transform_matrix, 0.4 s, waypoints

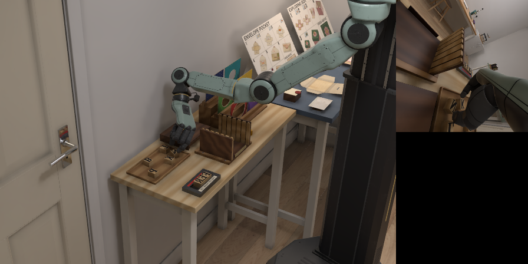R 424 -508 55, 45 -12 -88, 27 96 0, 23, tips 19 27 149, 20 86 150, 8 52 89, -13 48 79. Base. Camera 1650 863 1181, -60 -62 -50, -72 70 1
matrix: -0.852 0.267 0.450 0.424 0.238 0.964 -0.122 -0.508 -0.466 0.003 -0.885 0.055; gripper: 0.023; thumb: 0.019 0.027 0.149; index: 0.020 0.086 0.150; middle: 0.008 0.052 0.089; ring: -0.013 0.048 0.079
base: 0.000 0.000 0.000

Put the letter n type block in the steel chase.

matrix: -0.851 0.282 0.443 0.427 0.251 0.959 -0.130 -0.508 -0.462 0.000 -0.887 0.031; ring: -0.014 0.048 0.080
